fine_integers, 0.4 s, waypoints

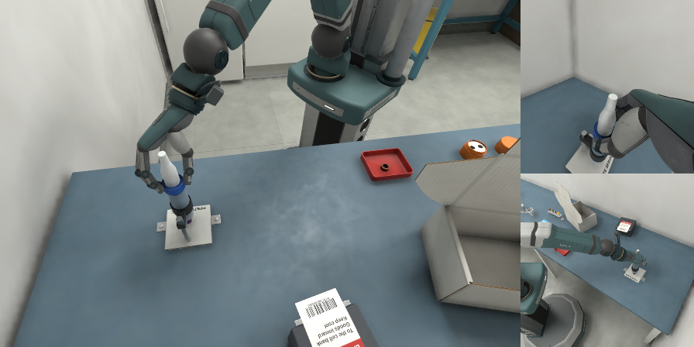R 699 139 158, 20 46 -87, 91 -42 -1, 33, tips 14 22 124, 22 69 125, 4 71 124. Base. Camera 793 480 576, -43 -46 -78, -74 68 0
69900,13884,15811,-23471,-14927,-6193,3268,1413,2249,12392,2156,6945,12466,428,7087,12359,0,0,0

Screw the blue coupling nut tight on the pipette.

69830,13721,15886,-23389,-12819,-8285,1942,1456,2483,12313,2161,6874,12430,426,7040,12366,7,0,-4
